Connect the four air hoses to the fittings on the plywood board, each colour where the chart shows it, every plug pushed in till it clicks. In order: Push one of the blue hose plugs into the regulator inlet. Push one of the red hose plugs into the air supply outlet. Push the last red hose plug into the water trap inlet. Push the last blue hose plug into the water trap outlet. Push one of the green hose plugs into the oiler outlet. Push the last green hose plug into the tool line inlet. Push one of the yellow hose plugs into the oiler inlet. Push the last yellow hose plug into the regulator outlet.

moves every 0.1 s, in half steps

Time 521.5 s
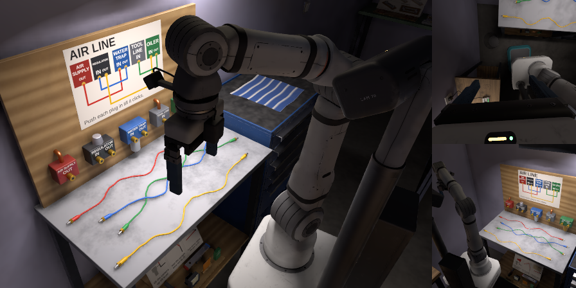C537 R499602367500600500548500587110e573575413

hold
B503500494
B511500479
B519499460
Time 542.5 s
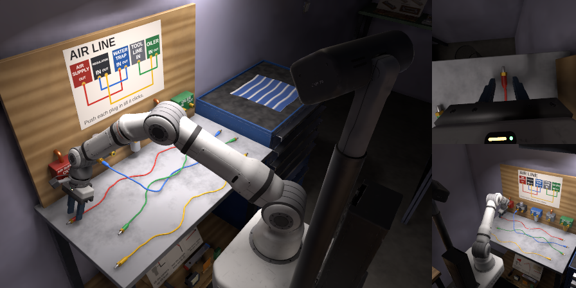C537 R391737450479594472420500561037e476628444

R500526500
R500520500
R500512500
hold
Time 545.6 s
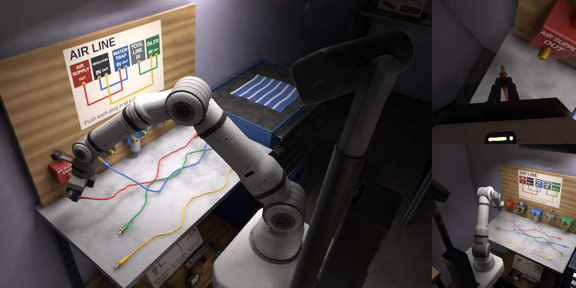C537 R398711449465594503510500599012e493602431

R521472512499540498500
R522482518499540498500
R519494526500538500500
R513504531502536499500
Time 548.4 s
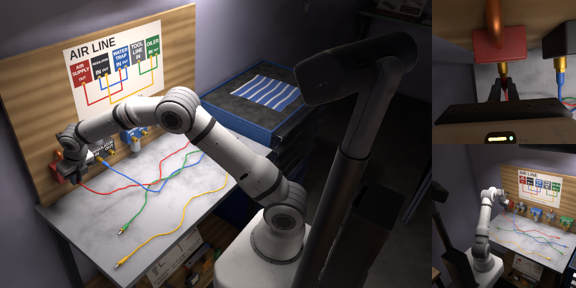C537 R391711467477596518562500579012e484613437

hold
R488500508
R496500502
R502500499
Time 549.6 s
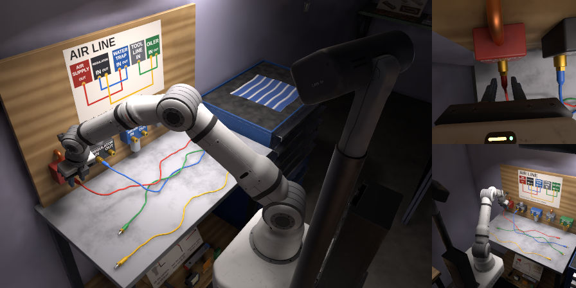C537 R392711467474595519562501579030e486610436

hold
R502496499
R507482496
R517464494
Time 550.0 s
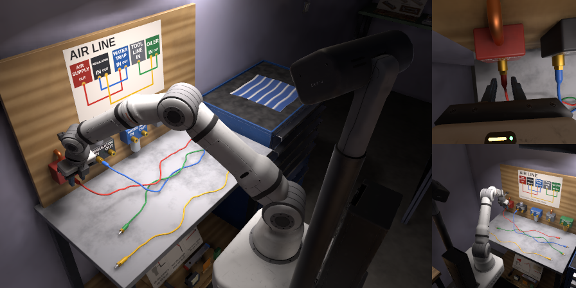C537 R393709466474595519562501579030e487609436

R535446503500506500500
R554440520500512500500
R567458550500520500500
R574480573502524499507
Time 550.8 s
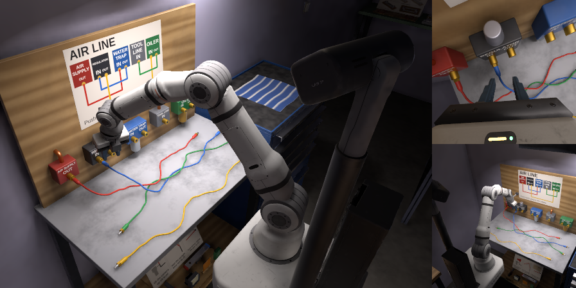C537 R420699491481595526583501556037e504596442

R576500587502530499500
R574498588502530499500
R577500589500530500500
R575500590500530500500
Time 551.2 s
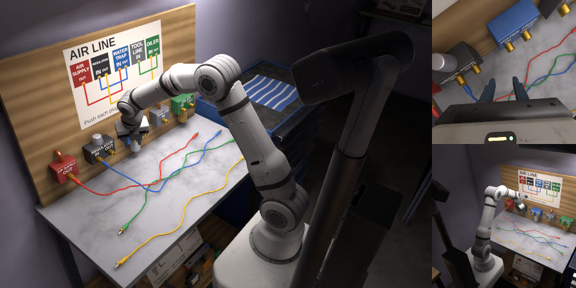C537 R435699510487595530593501537037e509595448

R576500587502530499500
R576500587502530499500
R576500587502532499500
R574500588502532499500
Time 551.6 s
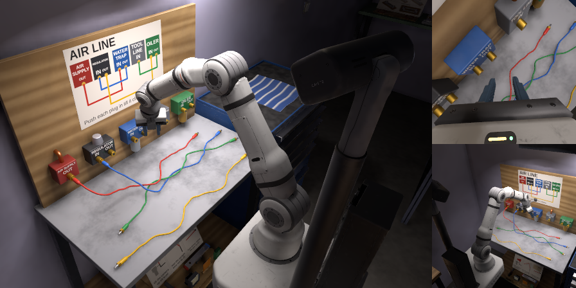C537 R451699528494594533599500516037e514595456

R574498588502530499500
R574498588500530500500
R576498587500530500500
R576500587502530499500
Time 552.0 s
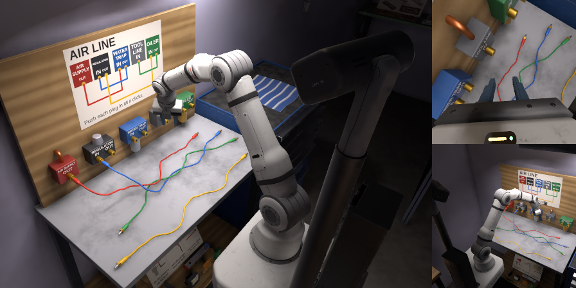C537 R466699547501594533600500494037e518598465

R573502587502530499500
R573504587502530499500
R572516587502528499500
R567532583502528499500
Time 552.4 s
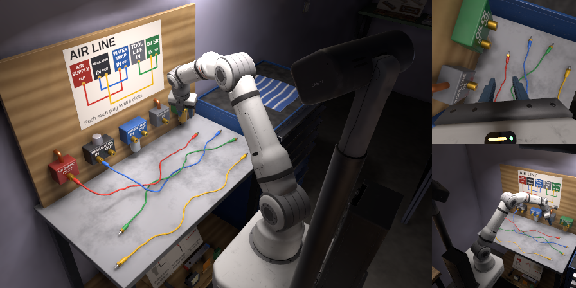C537 R481701565509594533596500474037e522603475

R555556576502528499500
R542574564502528499500
R526586548503524501500
R510586531501520502500
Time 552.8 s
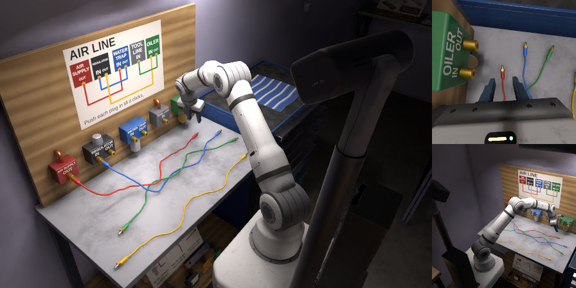C537 R489717577515594531590500456037e521615487

R502574517500514500500
R498562510502508499500
R497544504
R496530502
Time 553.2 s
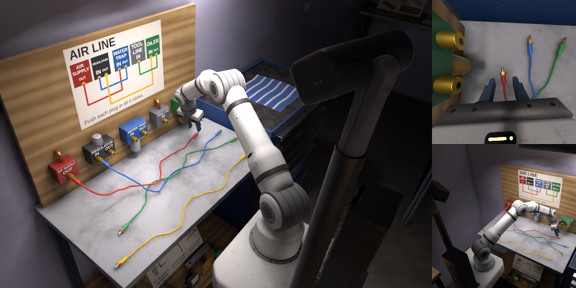C537 R488729579517594530587500451037e518624492

R498514501
hold
hold
hold
hold
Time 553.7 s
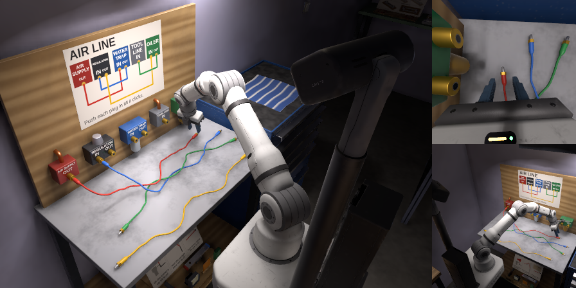C537 R488730579516594530587500451037e518625493

R500514500
R498528501500498500500
R499536503
R499534503500498500500
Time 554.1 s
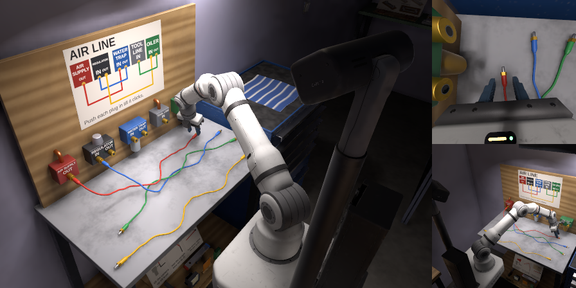C537 R488735579516594530588500452037e517628494

R501530502
R500528500
R500520500
R500514500
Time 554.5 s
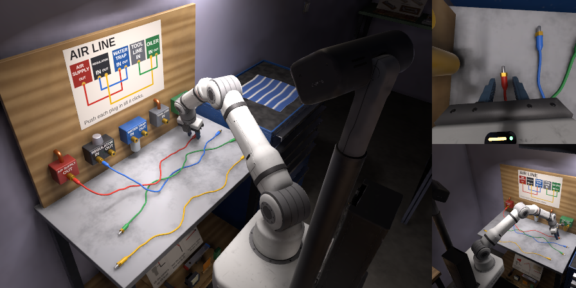C537 R488740579516594531588500453037e516631495

hold
hold
R502504499498500501463
hold
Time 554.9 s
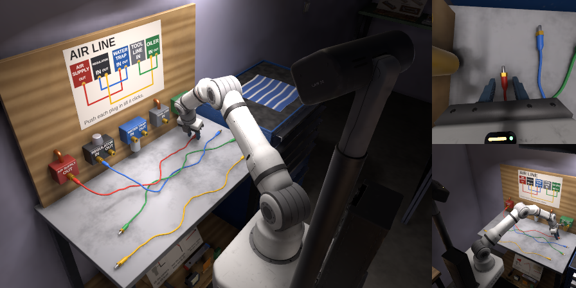C537 R488740579516594530588501453037e516631496

hold
R500504500
hold
hold
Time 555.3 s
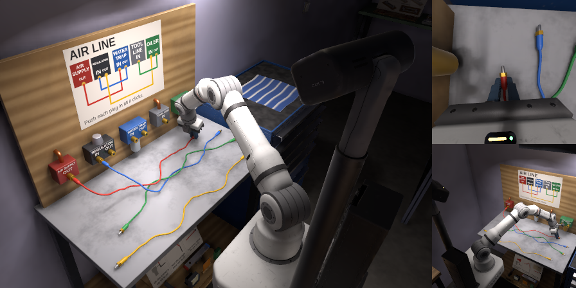C537 R488740579516594530588500453013e517631496

hold
hold
R500488496500496500500
R501468488500490500500
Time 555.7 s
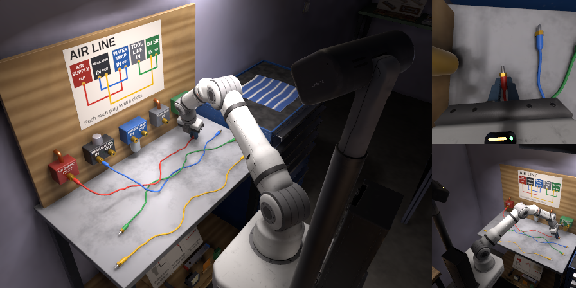C537 R488740579515594530589500453012e517631495

R500440482500480500500
R502422477500470500500
R500416473500464500500
R498416468500462500500
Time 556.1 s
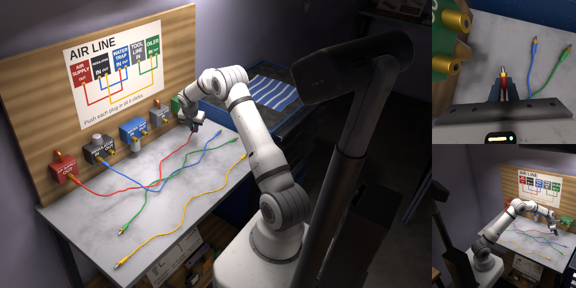C537 R488726575509594533596501471012e521618489

R492418461500460500500
R487422455500460500500
R481432447498460501500
R473442440497460499500
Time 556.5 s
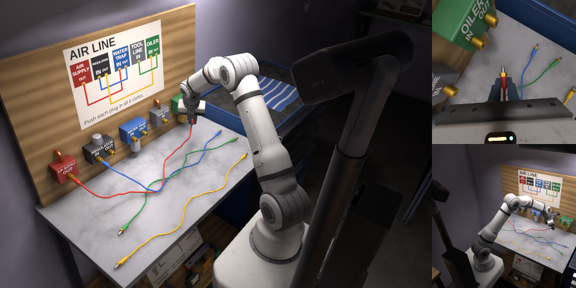C537 R486710566499594535600501500012e526604478

R466454434500460500500
R462466432500460500500
R459478429498460501500
R454486429498460501500
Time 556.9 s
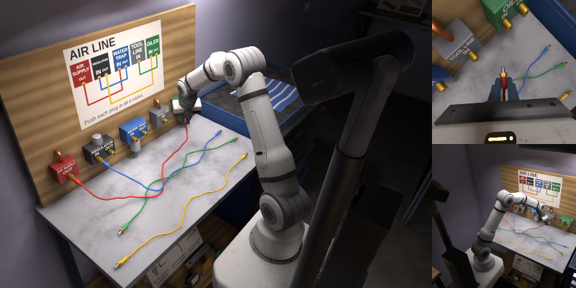C537 R478702551490594533596501529012e527595468

R453492427500460500500
R452496425500460500500
R450498424498460501500
R449500427498460501500
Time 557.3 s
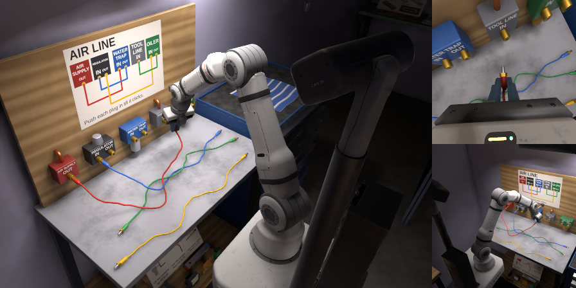C537 R468701536481594529584500555012e527591460

R444506427500460500500
R438512432500460500500
R433520446498466501500
R432528462498474501500
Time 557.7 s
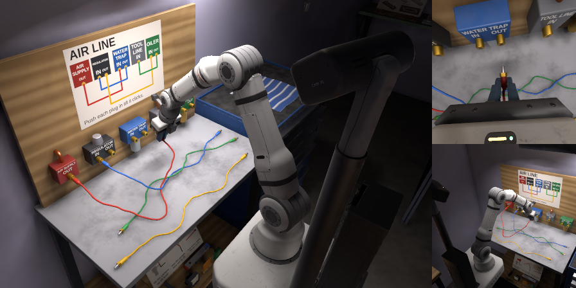C537 R456704522474594523566500575012e523591456

R438532477500486500500
R446530486
R462524494
R475516499
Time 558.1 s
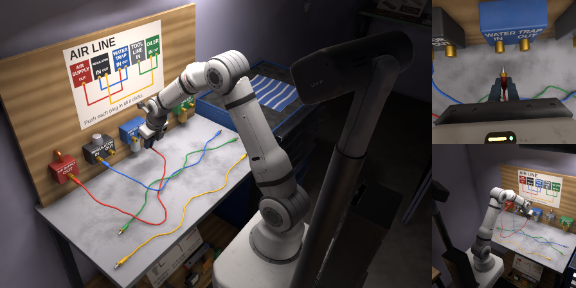C537 R445710519473594521561500579012e515596458

R487508502
hold
hold
hold
hold
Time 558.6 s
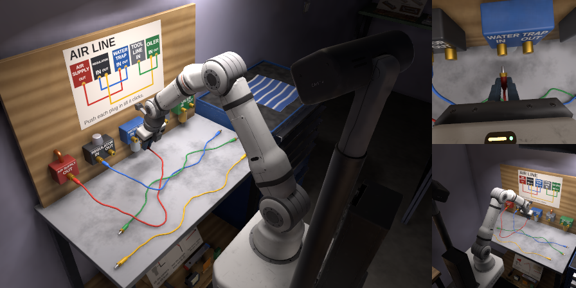C537 R443711519472594521561500579012e514597459

R491498509496498497500
R484496517495498494500
R480498519
R482500513
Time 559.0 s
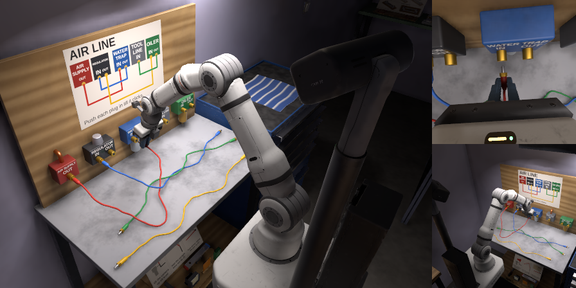C537 R440711522475595518560500580012e512600461

R485498510
R484498512
R481498516
R476498519
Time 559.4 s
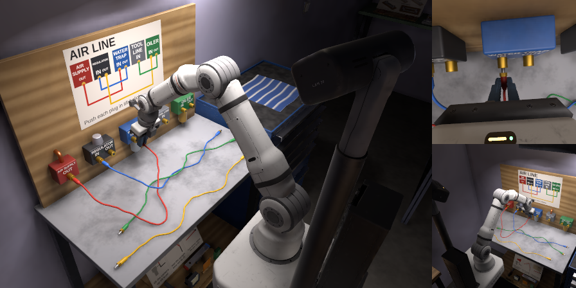C537 R438711524475595518560500580012e509602463

R473500522
R471500523
R474500519
R477498518
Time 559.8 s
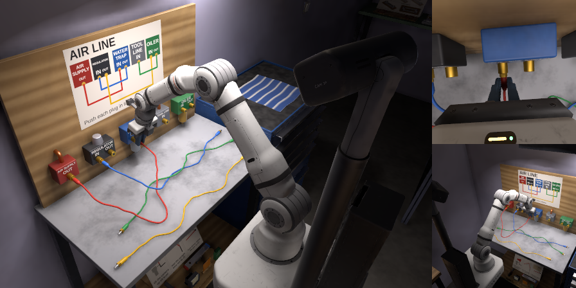C537 R436711525477596517561501580012e507605464

hold
hold
R489498510
R497498504
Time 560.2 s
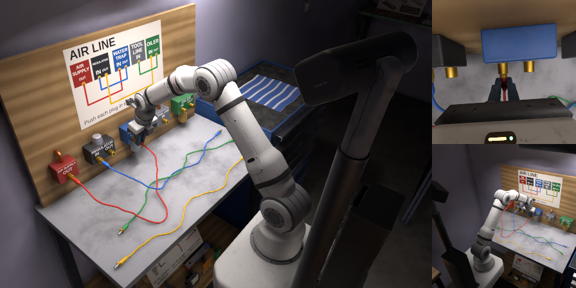C537 R436711525477596517561500580012e507604464

R502498499
R504496498
R505496497
hold
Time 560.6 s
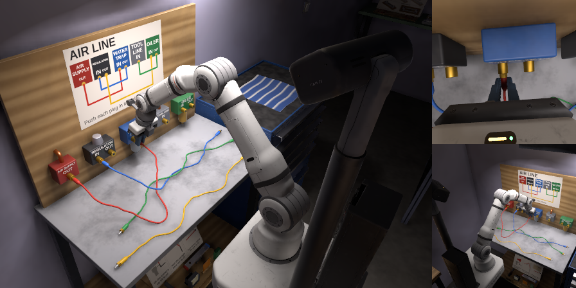C537 R436711525475595518560500580012e509603463

hold
R505496497500500500517
hold
hold
hold
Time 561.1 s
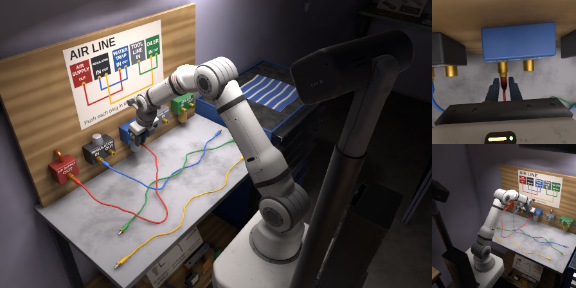C537 R436711525475595519560500580025e509603463

hold
hold
R503490496
R510474493
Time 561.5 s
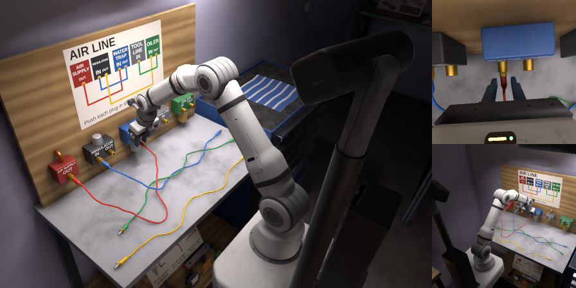C537 R436710525475595518560500580029e509602463

R524456495500506500500
R544442503500516500500
R564448522500524500508
R578468546500532500500
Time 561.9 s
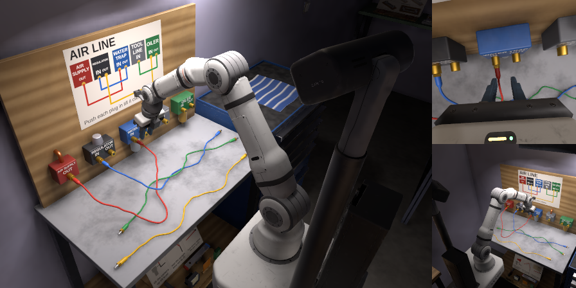C537 R445700526476595521568500573029e516596459

R584488563500538500500
R583496571502540499500
R583498569502538499500
R582500567502538499500
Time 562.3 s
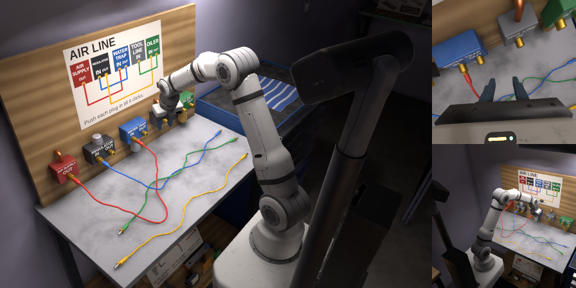C537 R462698540483595527585500553037e523594463

R580500568502538499500
R580500568502538499500
R579500566502540499500
R579500566502540499500
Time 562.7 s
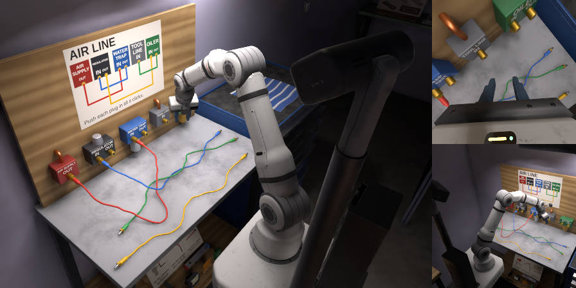C537 R478699554491595531596500527037e527596468

R577500567502538499500
R577498567500538500500
R579502566500538500500
R579504566502538499500
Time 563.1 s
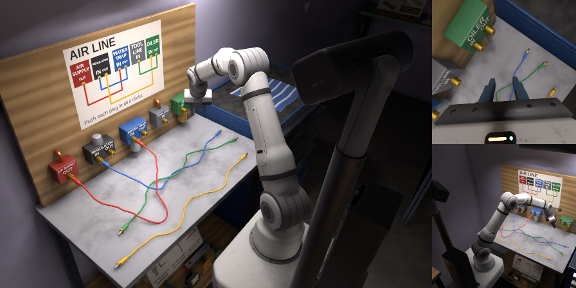C537 R494699568500595532600500500037e531599475

R578514564502538499500
R575528563502538499500
R568550558502538499500
R558570550502538499500
